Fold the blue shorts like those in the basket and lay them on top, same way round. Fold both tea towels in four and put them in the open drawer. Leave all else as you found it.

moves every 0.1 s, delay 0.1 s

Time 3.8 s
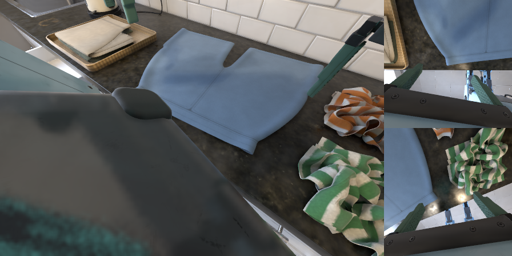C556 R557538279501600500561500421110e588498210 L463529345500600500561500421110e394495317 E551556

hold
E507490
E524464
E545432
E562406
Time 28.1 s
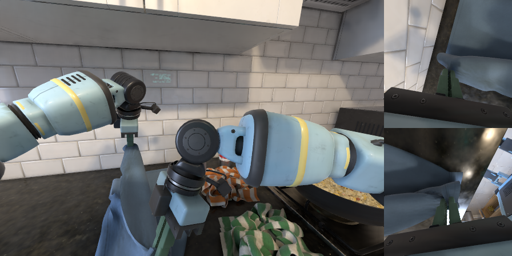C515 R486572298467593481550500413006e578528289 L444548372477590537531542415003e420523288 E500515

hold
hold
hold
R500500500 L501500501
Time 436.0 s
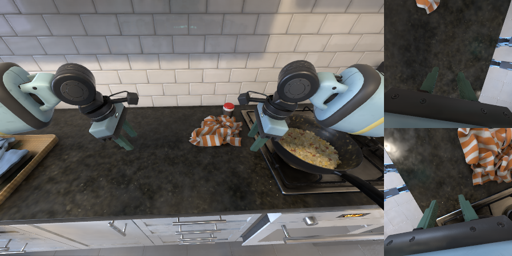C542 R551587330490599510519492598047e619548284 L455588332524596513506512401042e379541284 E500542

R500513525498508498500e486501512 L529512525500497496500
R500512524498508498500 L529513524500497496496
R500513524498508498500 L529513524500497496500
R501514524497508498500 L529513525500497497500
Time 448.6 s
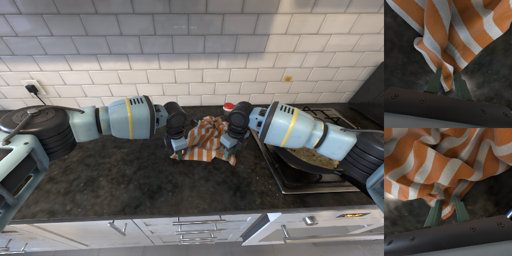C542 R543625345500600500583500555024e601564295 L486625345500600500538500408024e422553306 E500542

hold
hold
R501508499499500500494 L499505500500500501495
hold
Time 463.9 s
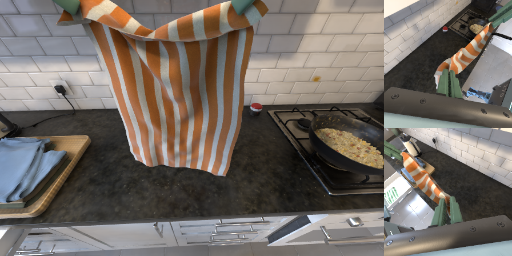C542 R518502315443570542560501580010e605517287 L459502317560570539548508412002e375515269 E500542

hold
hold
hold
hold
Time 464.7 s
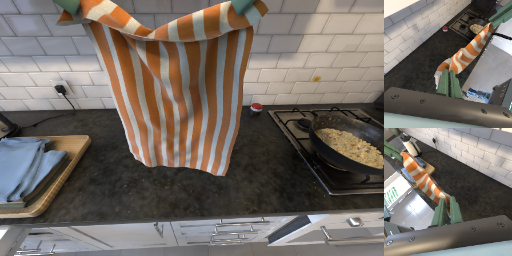C542 R518502315443570542560501580010e605517287 L459502317560570539548508412002e375515269 E500542

hold
hold
hold
hold
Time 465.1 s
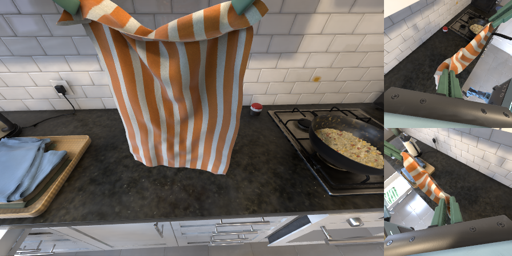C542 R518502315443570542560501580010e605517287 L459502317560570539548508412002e375515269 E500542

hold
hold
hold
hold
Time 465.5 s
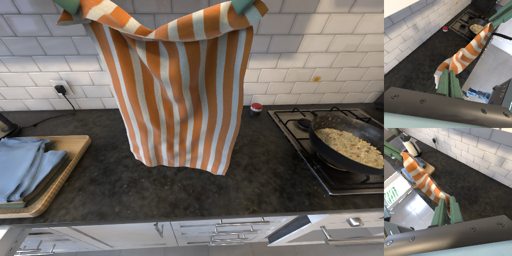C542 R518502315443570542560501580010e605517287 L459502317560570539548508412002e375515269 E500542

hold
hold
hold
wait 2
R500501494 L499501493
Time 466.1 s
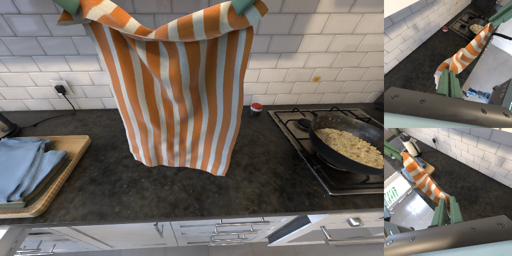C542 R518502315443570542560501580010e605517287 L459502317560570539548508412002e375515269 E500542

R501502487 L499502487
R501502485 L499502486
R501503487 L499503487
R501505490 L499504490
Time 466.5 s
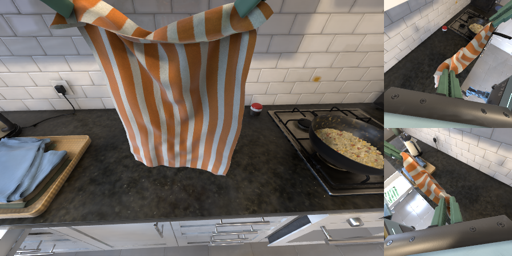C542 R518503311443570542560500580010e606517286 L459503312560570539548508413002e373516267 E500542

R501506492 L499505492
R501507494 L499506493
R501507495 L499507495
R500507497 L499507497
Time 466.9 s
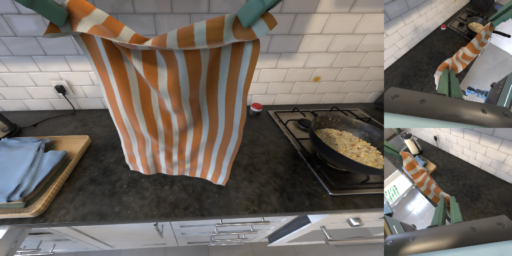C542 R519506307443570542560501580010e608518285 L458506309560570539548508412002e371517265 E500542

R500507498 L499507499
R500508501 L500509501501500500500
R500510503501500500500 L500510502502500500500
R501512505502500500500 L500511505502500500500
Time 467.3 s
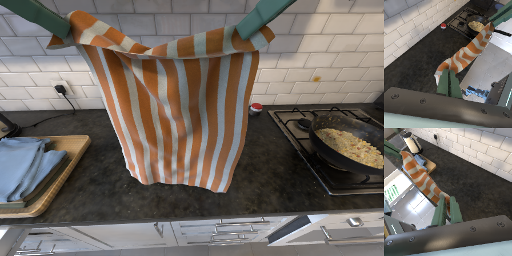C542 R519509307443570542560500580010e609521286 L458509309560570539548508413002e369520265 E500542

R501513507502500500500 L500513508502500500500
R500514510502499500500 L500514510
R500515511502499500500 L500515510502500500500
R501515511502500500500 L499515511e496506497
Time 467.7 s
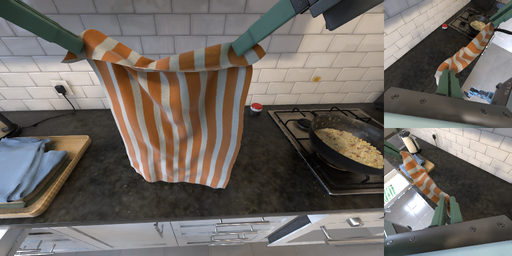C542 R519515310442569544559498581010e611525286 L458515312560569541548510413002e368523265 E500542

R501515511 L499514511502500500500
R500515512502500500500 L500514512503500501500
R500515513503501500500 L500516513
R501515515503501499500 L500515515502499501500
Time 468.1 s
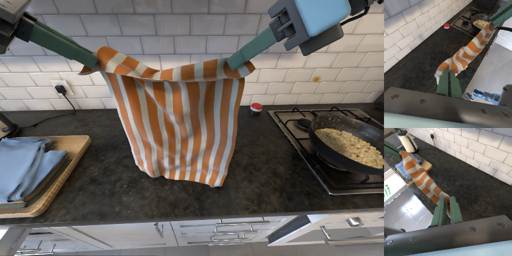C542 R519522316442567546559496580010e613530286 L458522317559568543548514413002e367526265 E500542

R501516516 L500516516503499501500
R500516517502500499500 L501516517503500500500
R500516518503501499500 L500516518502500500500
R500516518503501499500 L500516518502499501500
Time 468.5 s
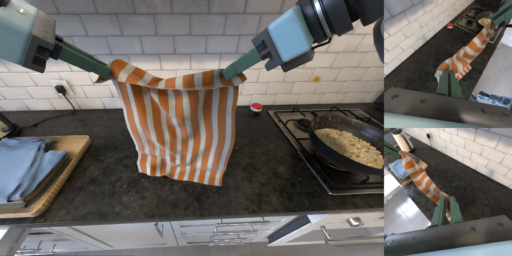C542 R519529323444567549560492580010e613535287 L458529325559567546548517414002e367529266 E500542

R500516518e502508500 L500516518503499501500
R501516519502500500500 L501516519503499501500
R501517519503501499500 L501516519
R500517518 L500517518501500501500e502505505
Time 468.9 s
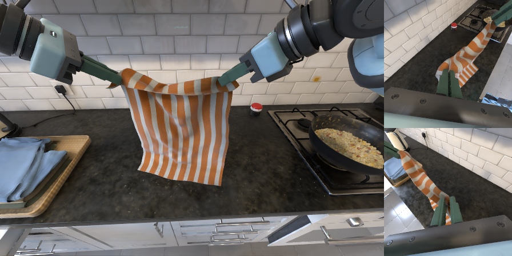C542 R520536331445566552561489579010e614540287 L459536333557566549549521415002e368532269 E500542

R500518518500501499500 L500517518501499501500e502502504
R500518518500501499500 L500518519
R500519519 L500518519501499501500
R500518519500501499500 L500519519500499501500
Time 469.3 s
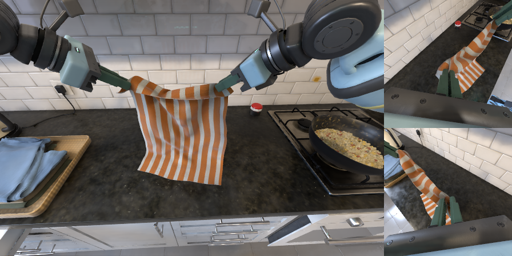C542 R520543339447566553562487578010e613544288 L459543341556566550549522416002e370534272 E500542

R500519519500501498500 L500519519500499501500
R500519519 L500519519500499502500
R500519520500501499500 L500519519
R501518519 L501518520501499501500
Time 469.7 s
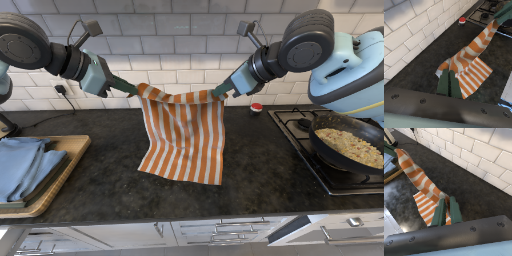C542 R520552348449567553562486577010e611548290 L459552349554568550550523416002e372537276 E500542

R500518519501501499500 L501518519501498501500
R500517519501501499500 L500517518
R501516518500501499500 L500516518500499501500
R500516517499501499500 L500515518499499501500
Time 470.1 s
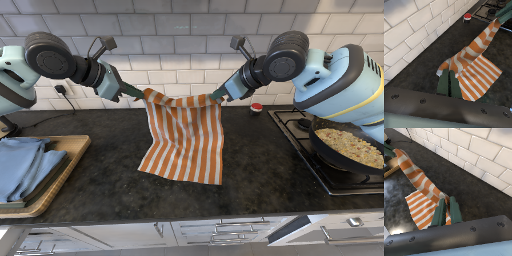C542 R520559356451568554563485576010e609552291 L459559358552568552551524418002e375540280 E500542

R500515517499501499500 L500515518499499501500e508501509
R500515517498501499500e494502504 L500515517499500501500
R500514516 L500514516498500501500
R500513516499500499500 L500513516498499501500
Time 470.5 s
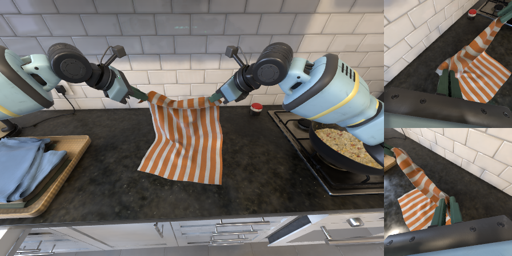C542 R520566363452570553564486576010e606553293 L459566365551570551551523417002e379541284 E500542

R501514517498500499500 L500514517498499501500
R501514516498501500500 L500514517
R500513516498501500500 L500513516499499500500
R500512516498501499500 L501512515498499501500
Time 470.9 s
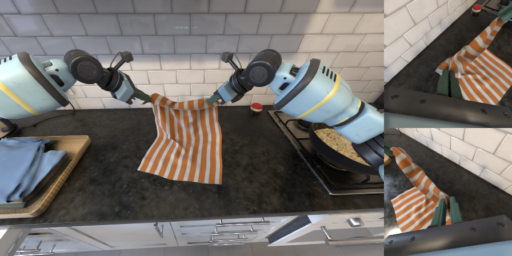C542 R521572371453572552564488576010e602556295 L459572372550572549552521417002e383543288 E500542

R500512515 L500511515
R501512515499500499500 L500512515498500501500
R500511514498500499500 L500511514
R500506509 L500506509499499500500
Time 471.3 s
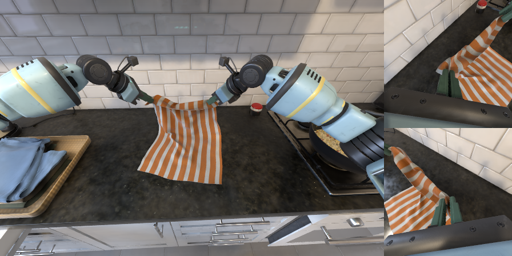C542 R521577377454574550564489576010e597557297 L460577379548574547552519416002e389545292 E500542

L500502503500499500500
hold
hold
hold
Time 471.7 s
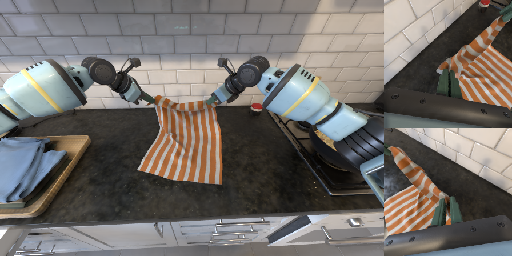C542 R521578379454574549564489576010e597557298 L460578380548574547552519417002e389546292 E500542

hold
hold
R500500501
hold
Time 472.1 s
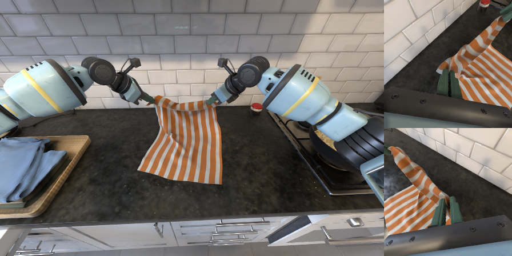C542 R521578379455574549564489576010e597557297 L460578380548574547552519417002e389546292 E500542

hold
hold
hold
hold
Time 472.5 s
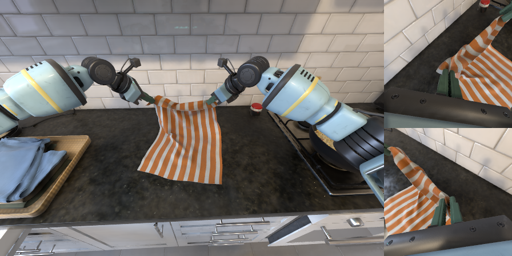C542 R521578379454574549564489576010e597557298 L460578380548574547552519417002e389546292 E500542

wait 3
R500490489500500501500 L499489490
R501480479 L498479480499501499500
R502474474499499501500 L497474475e485486487
R501476475 L497477475499501499500
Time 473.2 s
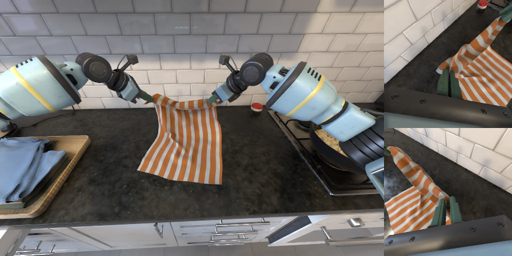C542 R521573373454574550565490576010e601555296 L459572375549574546552518416002e385542288 E500542

R501476476499499501500e512487494 L498476476
R501477476499499501500 L498476476499501499500
R501475475499499501500 L498475476
R501476475499499501500 L498475476499501499500
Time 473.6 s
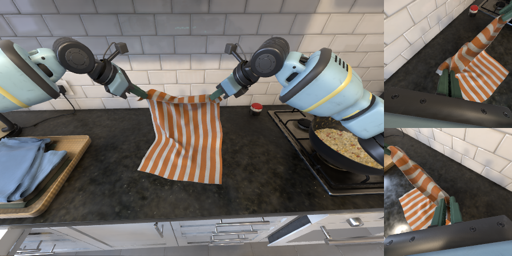C542 R521562363452573548564492577010e606550293 L458562364550574545551516416002e379538283 E500542

R501474475 L498474475
R501474475500499501500 L498474475500501499500
R500473474 L499473474500501499500
R500472474499499501500 L499472474500501498500
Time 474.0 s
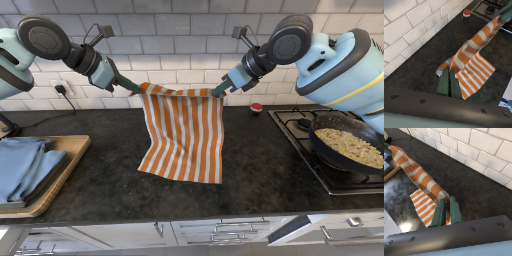C542 R522551352450573547563493577010e609545291 L457551354552573544551516415002e375535278 E500542

R501472474499499501500 L499473474e492488487
R501473474500499501500 L499473474499501499500
R500473474500499501500 L499473475
R500474475500499501500e505484495 L499474475500501499500
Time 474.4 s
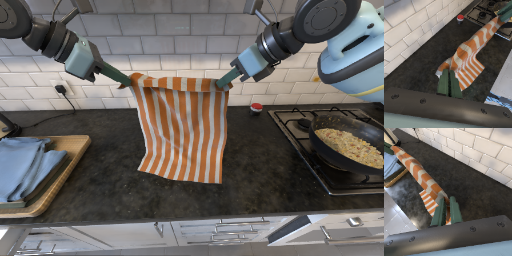C542 R522539340449572547562494578010e611539290 L457539342554572543550514415002e372530274 E500542

R500474477500499501500 L499475476
R500476478500499501500 L499476478500501499500
R500477479499499501500 L499477479499501499500
R500479480 L499479480
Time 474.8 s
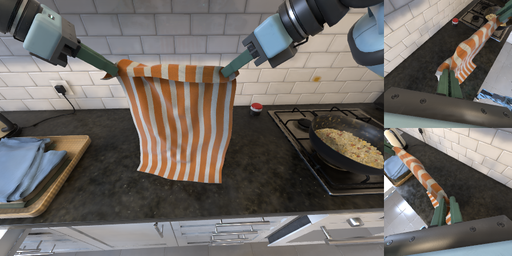C542 R521528330447571546562495579010e611533288 L456528332555571543549514414002e371527270 E500542

R500479481499499501500 L500479481499500499500
R500480481 L499480481e498490493
R500481481 L499481481499500499500e499490494
R500481482499500500500 L499481482e499491495
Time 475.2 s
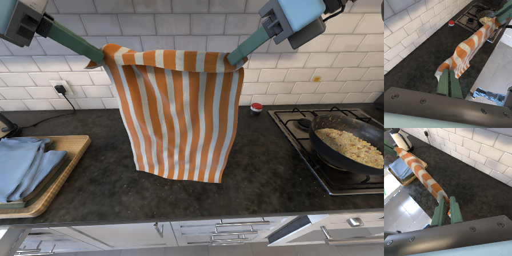C542 R521519321445571545561497579010e611527287 L456519323556571542549512414002e370523267 E500542

R500481483499500501500e499491498 L500481483499501499500e501491496
R500482484e498489498 L500482484
R500485485499499500500e498489498 L500484485
R500483485499499500500e498488497 L500483485499500499500
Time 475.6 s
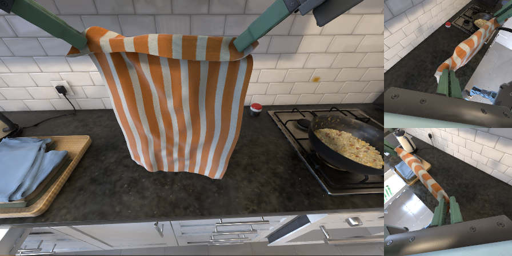C542 R521512314445571544561498579010e610522286 L456511316557571540549510413002e370520266 E500542

R500483485e498487496 L500484485
R499486487499500501500 L500486487
R500492492 L500492492
L500497498500501500500
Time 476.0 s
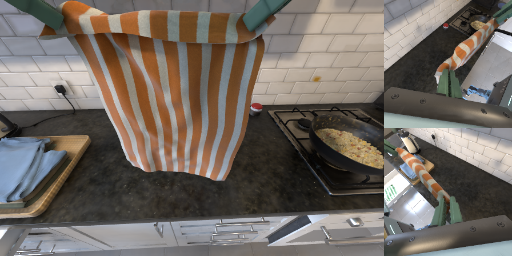C542 R521505308444571542560500580010e609517284 L455504310558571540549509413002e371517265 E500542

hold
hold
hold
hold
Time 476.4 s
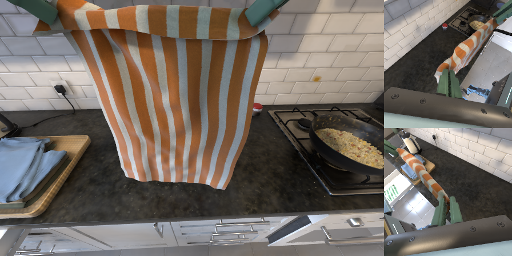C542 R521504307444571542560500580010e609517284 L455504309558571539548509413002e371517265 E500542

hold
R500500500 L500500500
hold
hold
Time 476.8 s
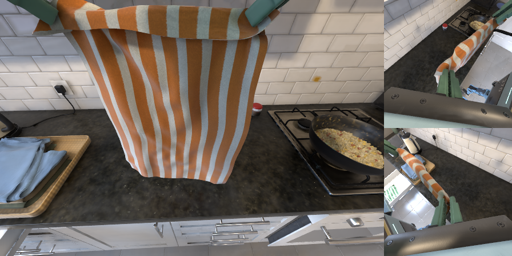C542 R521504307444571542560500580010e609517284 L456504309558571540548509413002e371517265 E500542

hold
hold
hold
hold
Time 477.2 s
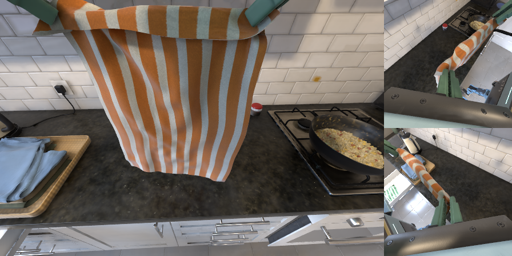C542 R521504307444571542560500580010e609517284 L456504309558571540548509413002e371517265 E500542

hold
hold
hold
hold
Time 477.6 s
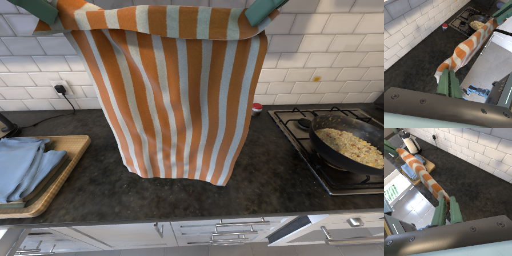C542 R521504307444571542560500580010e609517284 L456504309558571540548509413002e371517265 E500542

hold
hold
hold
hold
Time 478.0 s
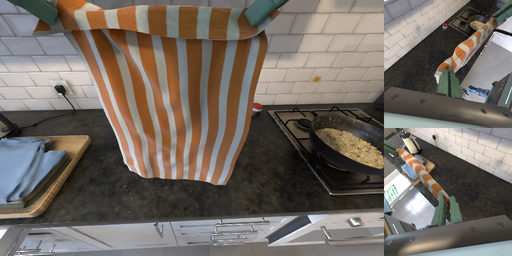C542 R521504307444571542560500580010e609517284 L456504309558571540548509413002e371517265 E500542

hold
hold
hold
hold
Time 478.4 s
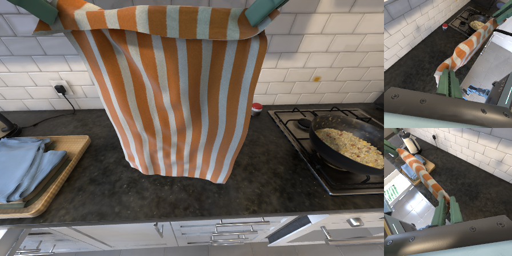C542 R521504307444571542560500580010e609517284 L456504309558571540548509413002e371517265 E500542

hold
hold
hold
hold
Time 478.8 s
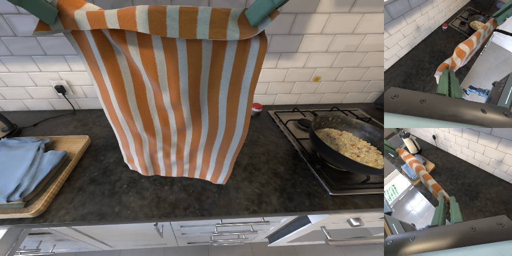C542 R521504307444571542560500580010e609517284 L456504309558571540548509413002e371517265 E500542

hold
hold
hold
hold
hold
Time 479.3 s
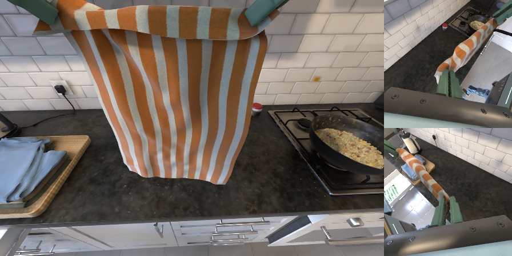C542 R521504307444571542560500580010e609517284 L456504309558571540548509413002e371517265 E500542

hold
hold
hold
hold
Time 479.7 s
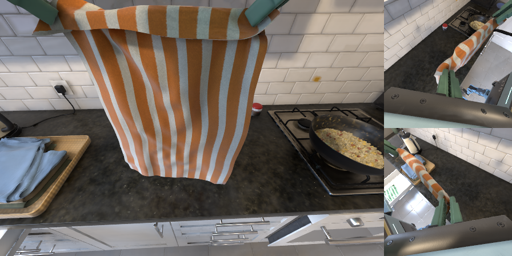C542 R521504307444571542560500580010e609517284 L456504309558571540548509413002e371517265 E500542

R500505492 L500505493
R500510486 L499510486
R500512485 L499513485
R500512488 L499513487499500500500e491506489
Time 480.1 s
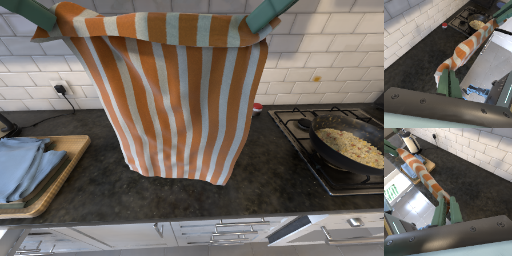C542 R521507304444571543560500580010e611518283 L455507306558571540548509413002e369519262 E500542

R501513492 L500513491
R501513494 L500513494
R500513496 L500513496
R500513498 L500513498500500499500
